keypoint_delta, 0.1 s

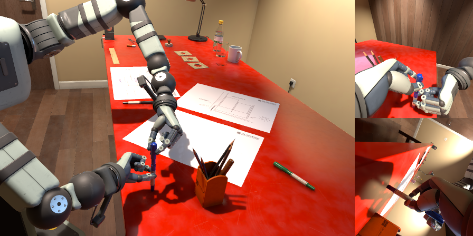R -34 458 512, 85 40 33, -35 -3 94, 2, tips 13 29 105, 13 49 105, 6 37 56, -9 35 49. L -25 384 515, -46 60 -66, -81 1 58, 3, tips 13 -27 105, 13 -50 106, 6 -37 56, -8 -35 49. Camera 525, 4 50 87, 100 -7 0

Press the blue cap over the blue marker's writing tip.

R500500500498500504501500495t501506498i501495498m500500500r500500499 L500510500503500497496500503t501494499i500506498m500500500r500500500
